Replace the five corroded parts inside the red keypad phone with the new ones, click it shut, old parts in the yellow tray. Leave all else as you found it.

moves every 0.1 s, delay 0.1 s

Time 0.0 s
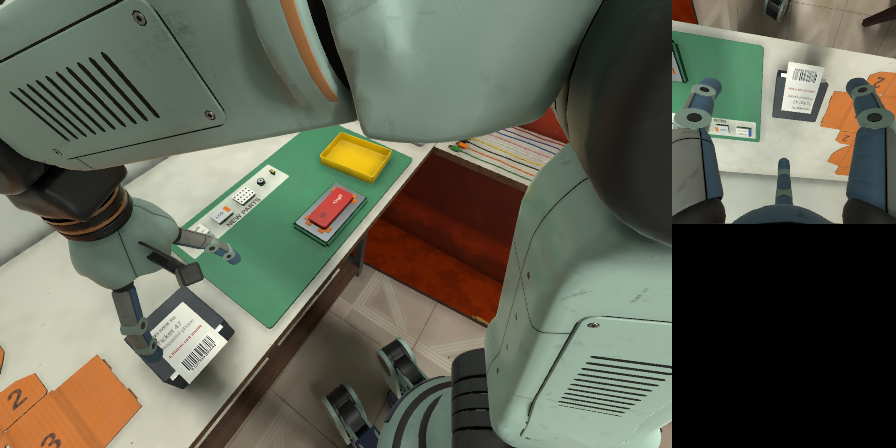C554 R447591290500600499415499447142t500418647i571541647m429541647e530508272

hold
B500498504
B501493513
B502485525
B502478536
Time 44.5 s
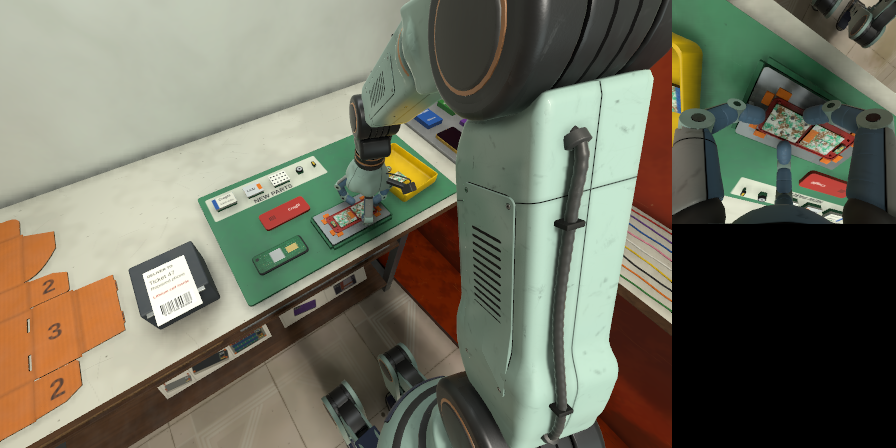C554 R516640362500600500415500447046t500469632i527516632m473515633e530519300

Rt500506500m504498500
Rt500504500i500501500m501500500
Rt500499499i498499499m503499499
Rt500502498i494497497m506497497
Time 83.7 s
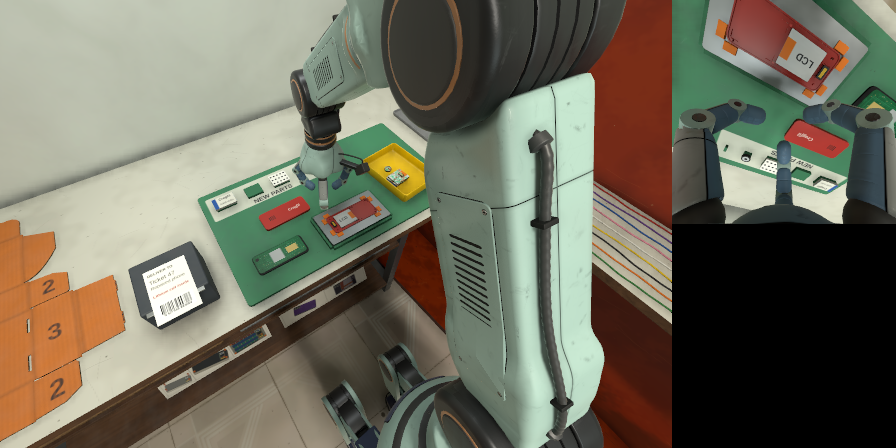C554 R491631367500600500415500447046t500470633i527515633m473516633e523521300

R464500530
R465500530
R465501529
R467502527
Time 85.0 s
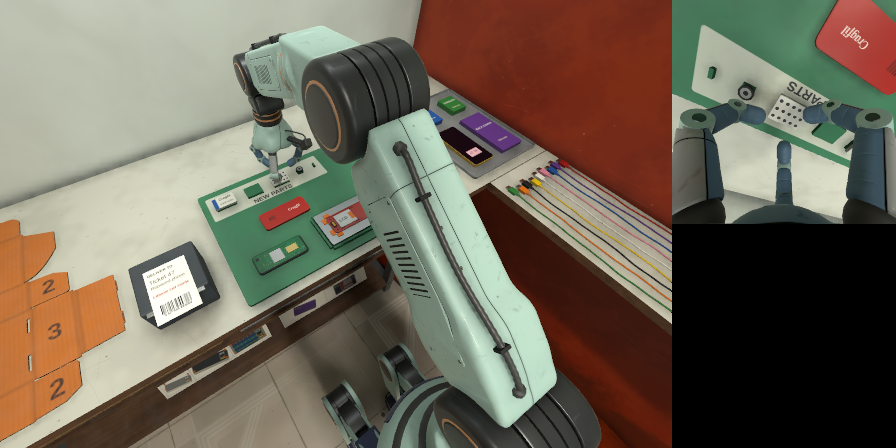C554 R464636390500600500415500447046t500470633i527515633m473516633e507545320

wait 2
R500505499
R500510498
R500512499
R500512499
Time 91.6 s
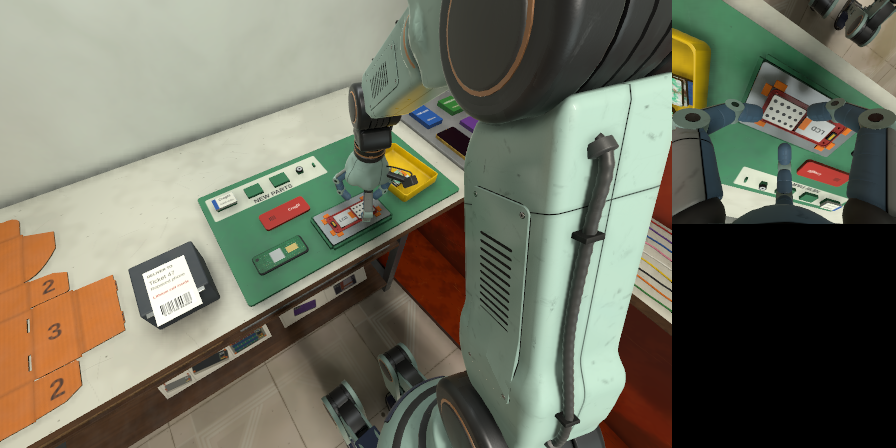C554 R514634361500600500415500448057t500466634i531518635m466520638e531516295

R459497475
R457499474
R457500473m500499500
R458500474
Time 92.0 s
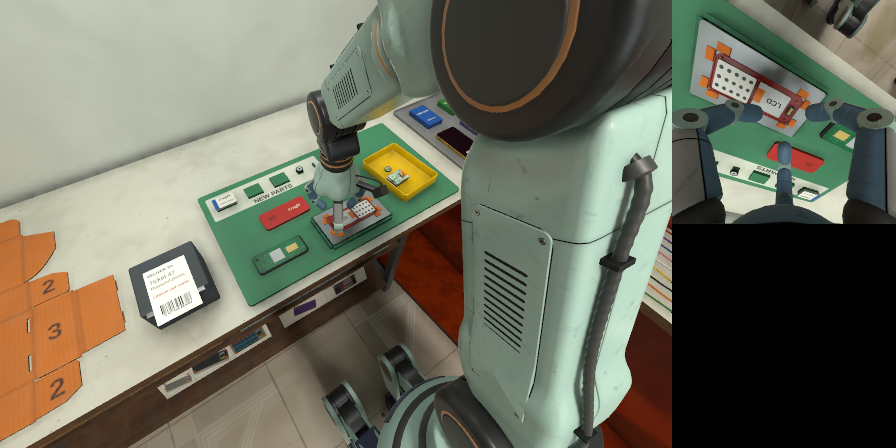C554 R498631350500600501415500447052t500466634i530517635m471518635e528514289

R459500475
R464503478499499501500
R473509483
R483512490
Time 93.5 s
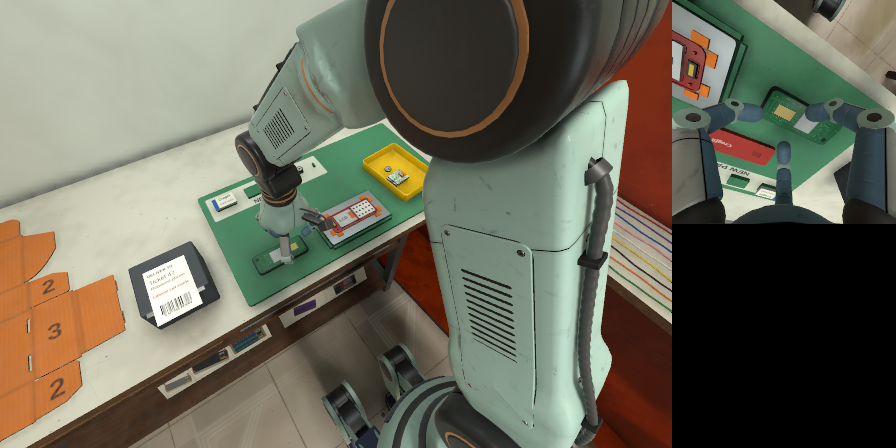C554 R476637336500600500416500446052t500466634i530517635m470517635e520516289

R500512499
R500512500
R499509500
R500505500
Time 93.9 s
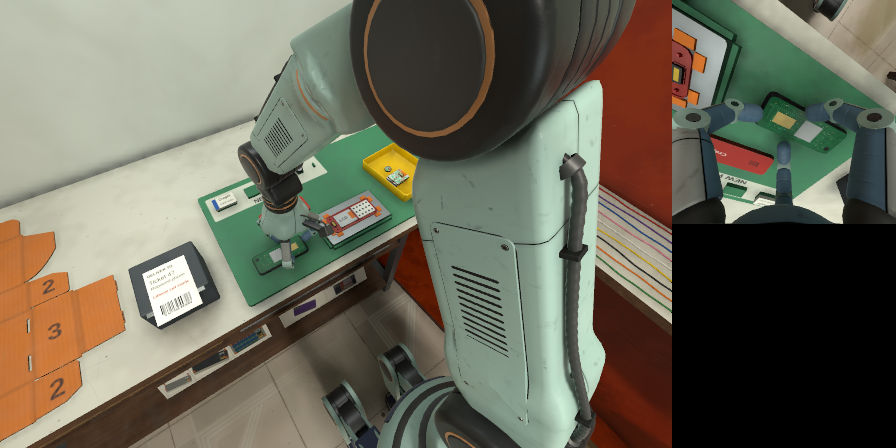C554 R476641336500600500416500446052t500466634i530517635m470517635e518518291

R500503500
R500501500
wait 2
Rt500505498i495498498m505497498
hold
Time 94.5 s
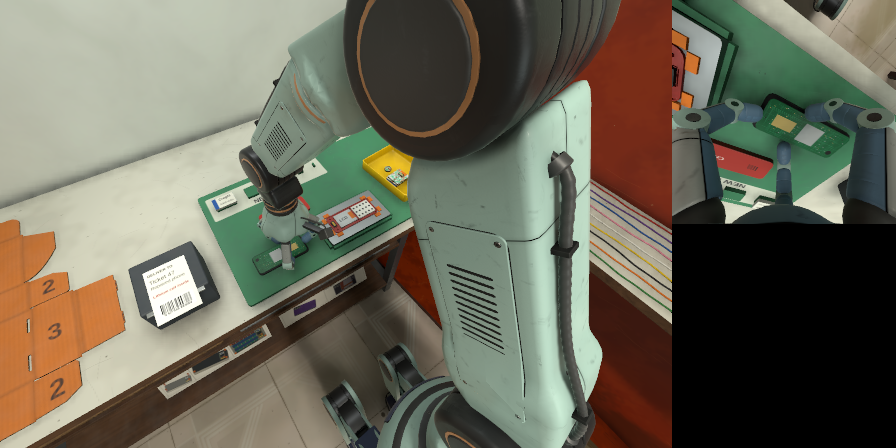C554 R476643336500600500416500446052t500466634i529517635m471517635e518518292

Ri496498498m504498498
Rt500499501i499500500m501500500
Rt500502498i496498497m504498497
Rt500503498i495497497
R500499500m505498497
R500496500
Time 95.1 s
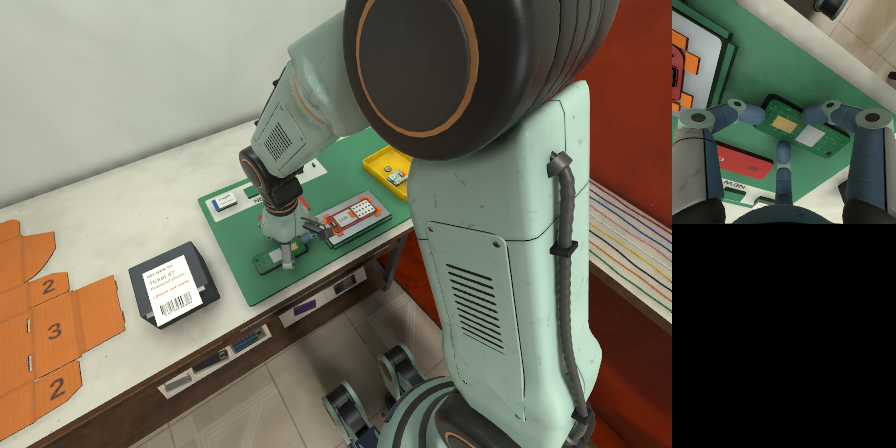C554 R476643336500600500416500446045t500469633i527515632m473515632e518518292

R500491500
R501486501
R509483505
R520484513
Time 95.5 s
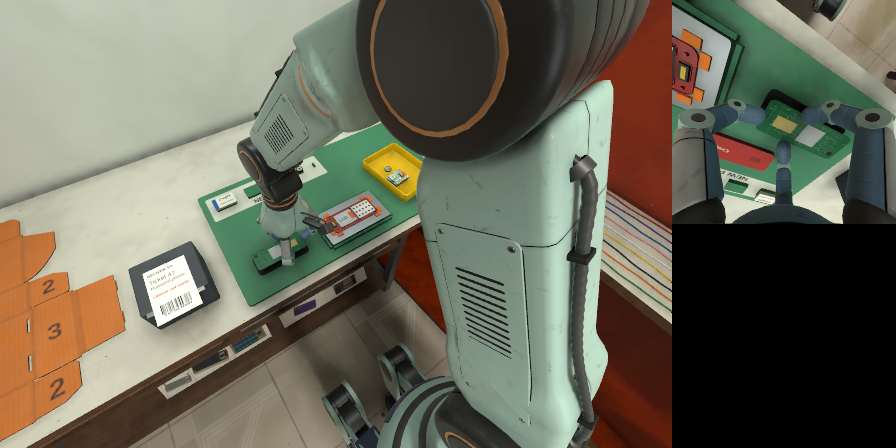C554 R476638337500600500416500446045t500469633i527515632m474515632e519517290

R530490519
R537496523
R541499526
R541500526
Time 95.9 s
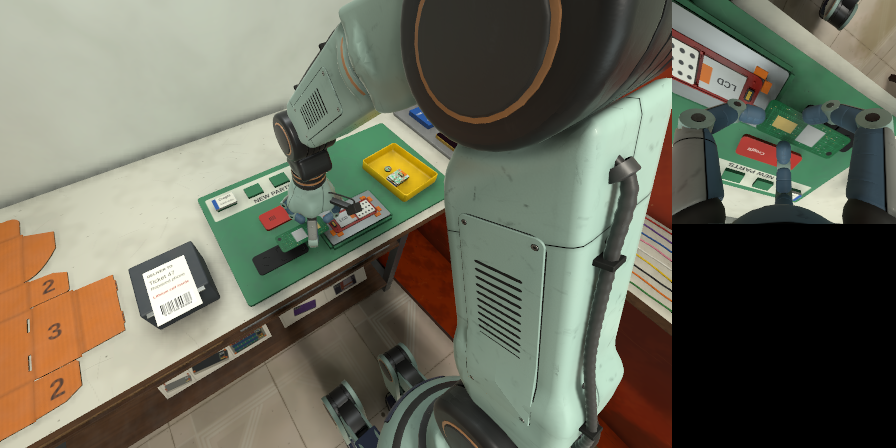C554 R490634345499600500416499446045t500469633i527515632m474515632e525515290

R540500525
R539500524
R535501521
R528502518
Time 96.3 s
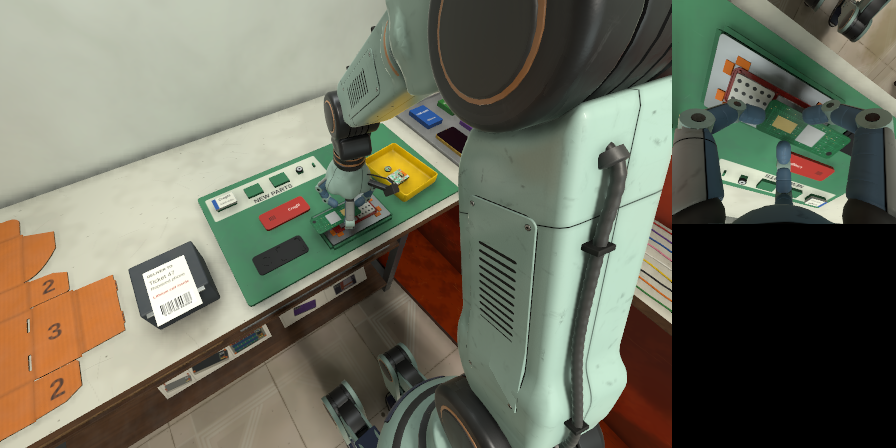C554 R508634356499600500416499446045t500469633i527515632m474515632e529516293

R518503512
R510506506
R504507502
hold
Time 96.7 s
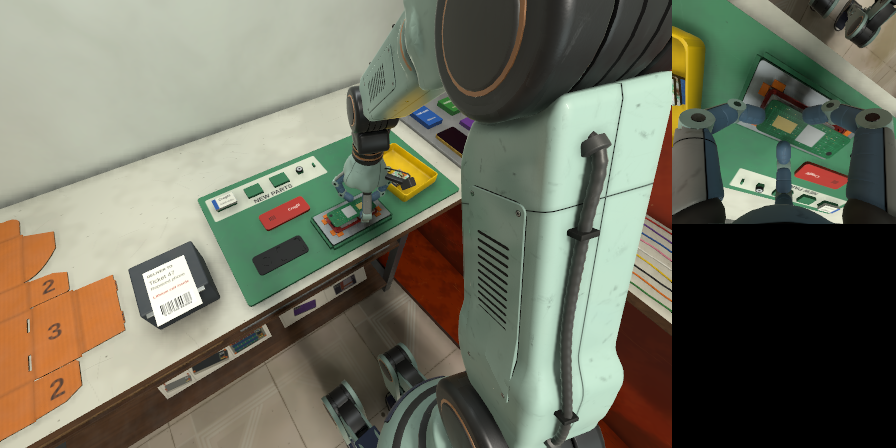C554 R515636361500600500416500446045t500469633i527515632m474515632e530517297

hold
hold
R500500500
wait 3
R500503500
R501506501
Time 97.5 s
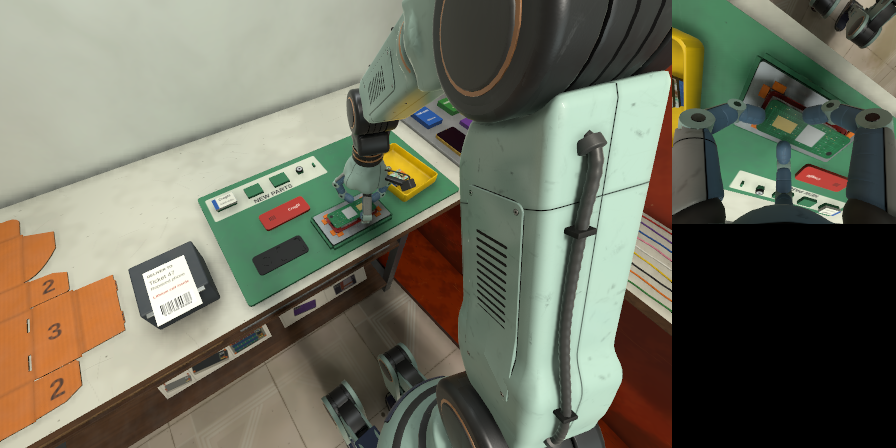C554 R515637361500600500416500446045t500469633i527515632m474515632e530517297

R501506501
R500505500
hold
hold
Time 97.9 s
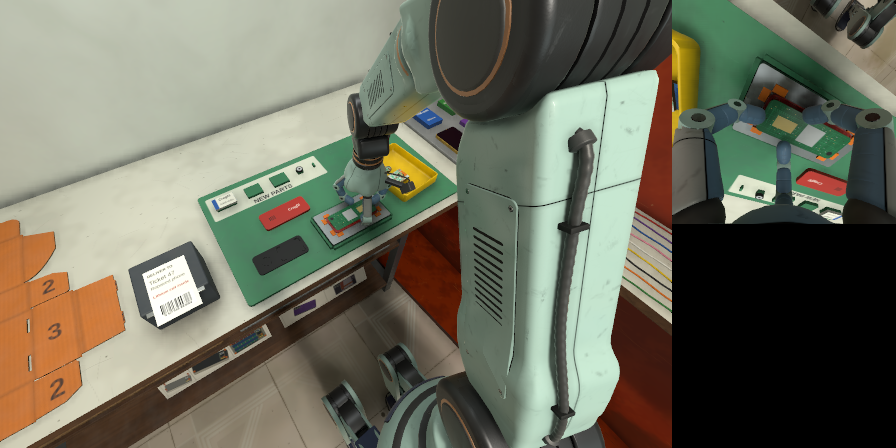C554 R515639361500600500416500446045t500469633i527515632m474515632e530518299

hold
Ri496498499m504498499
Rt500500501i499499500m501500500
Rt500498501i502501502m498502502
Rt500497502i503502502m497502502
Ri503502503m496503503
Ri503502502
R500499500i501501501m499501501
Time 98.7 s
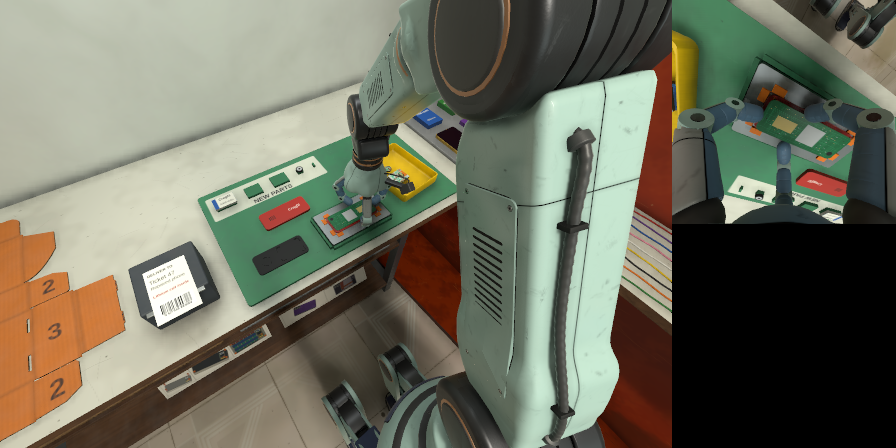C554 R515639361500600500416500446051t500467634i529516634m471517634e530518299

R500497500
R500495500
R500493500
R500495500
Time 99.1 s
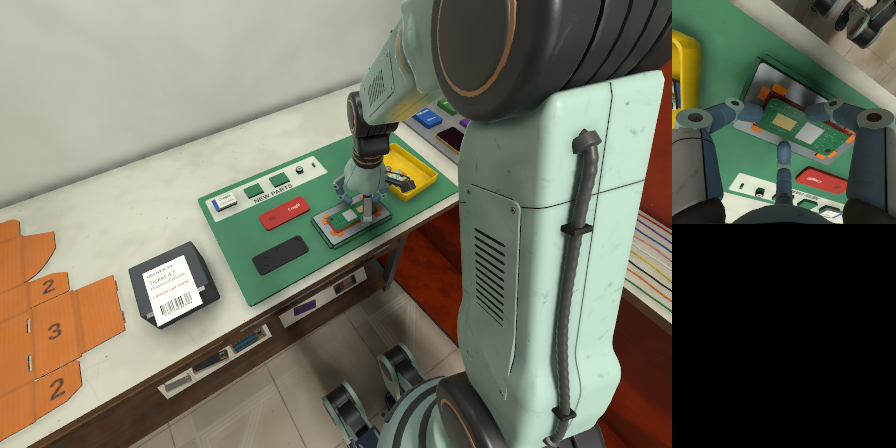C554 R515638361500600500416500446052t500466635i530517635m470517635e530518298

hold
hold
R498499499t500506498i495497498m505497498
R495499497t500512498i489494498m510494498
R493499496i490494498m510494498
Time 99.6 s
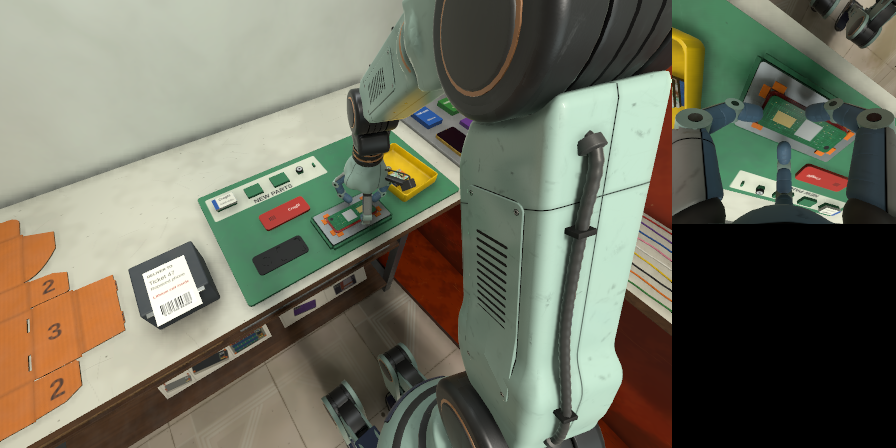C554 R515637361500600500416500446051t500467634i529517635m471517635e530517297

R492499496i494497499m506497499
R492499495t500506500i495497499m505497499
R493500495t500503499i499499499m501499499
R493501496t500508496i491495494m509495494
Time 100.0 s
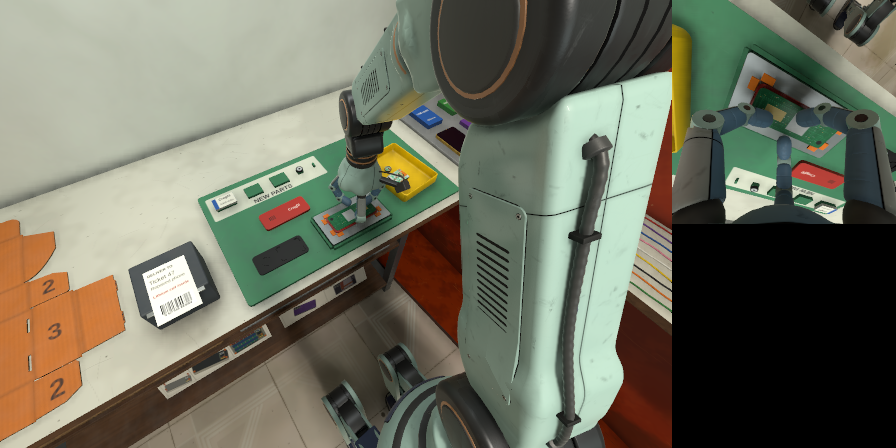C554 R512636359500600500416500446029t500479633i520511633m480511633e530517296

R494503497t500502500i497498500m503498500
R496504498t500506497i489494494m511494494
R498504499t500498502i501501503m499501503
Rm498501502
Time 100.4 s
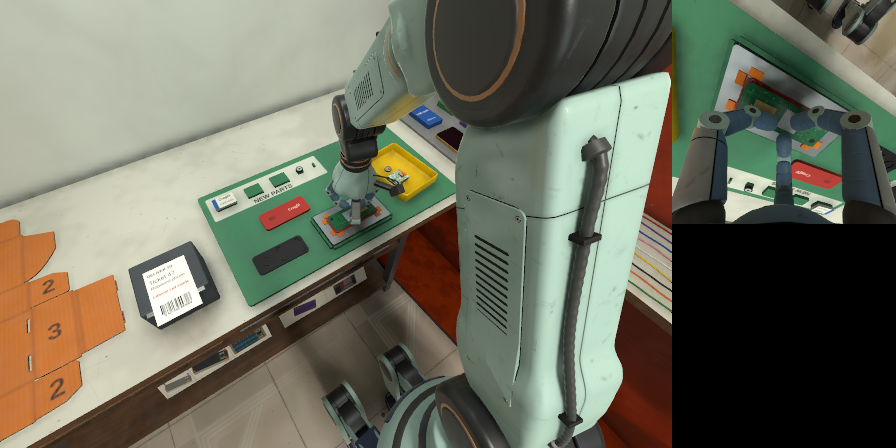C554 R509637357500600500416500446015t500484631i513508630m486508630e529517296

hold
hold
R500503500
R500505500
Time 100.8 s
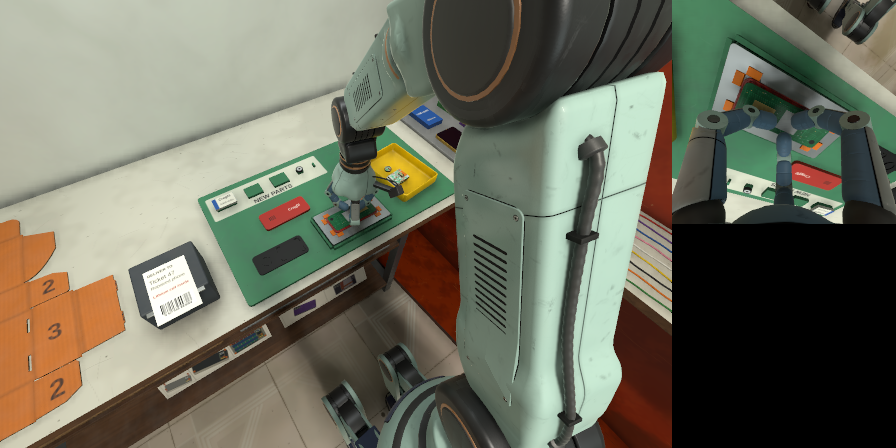C554 R509638357500600500416500446019t500482632i515509633m485509632e529517296

R500506499
R500506499
R500509500
R500511500i501500501
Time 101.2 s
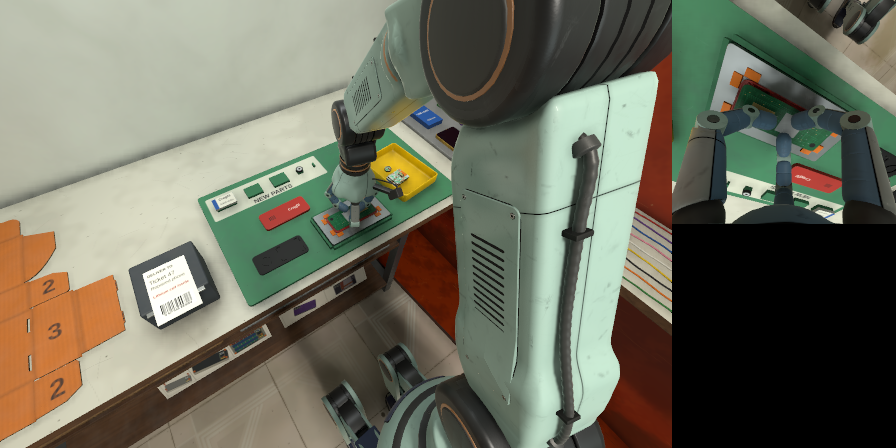C554 R509639358500600500416500446019t500482632i515509632m485509632e528518297

R500512500m500501502
R500513500m499501502
Rm499500502
R500513499
hold
